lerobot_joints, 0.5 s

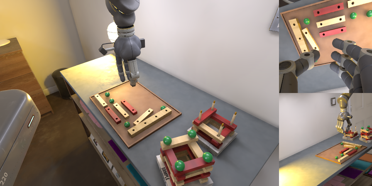R joints -37 31 10 109 -20 46 -58, 423 364 191, 0 0 -100, -14 99 0, 24, tips 0 -25 176, 30 23 178, 0 23 178, -30 23 178. Torso joints 848. Base. Camera 366 -195 531, 12 79 -60, 98 -20 -6
{"j1.pos": -36.7, "j2.pos": 31.3, "j3.pos": 10.1, "j4.pos": 109.5, "j5.pos": -20.1, "j6.pos": 46.2, "j7.pos": -58.3, "grip.pos": 16, "thumb_x.pos": 0.0, "thumb_y.pos": -24.9, "thumb_z.pos": 176.2, "index_x.pos": 30.3, "index_y.pos": 22.9, "index_z.pos": 177.9, "middle_x.pos": 0.0, "middle_y.pos": 22.8, "middle_z.pos": 178.1, "ring_x.pos": -30.3, "ring_y.pos": 22.6, "ring_z.pos": 178.0, "t1.pos": 848.0, "forward.pos": 0.0, "left.pos": 0.0, "turn_left.pos": 0.0}

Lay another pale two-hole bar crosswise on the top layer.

{"j1.pos": -38.2, "j2.pos": 34.3, "j3.pos": 18.0, "j4.pos": 110.8, "j5.pos": -28.0, "j6.pos": 43.5, "j7.pos": -77.1, "grip.pos": 16, "thumb_x.pos": 0.0, "thumb_y.pos": -25.0, "thumb_z.pos": 176.1, "index_x.pos": 30.3, "index_y.pos": 22.7, "index_z.pos": 178.0, "middle_x.pos": 0.0, "middle_y.pos": 22.1, "middle_z.pos": 178.0, "ring_x.pos": -30.3, "ring_y.pos": 21.8, "ring_z.pos": 177.9, "t1.pos": 848.0, "forward.pos": 0.0, "left.pos": 0.0, "turn_left.pos": 0.0}
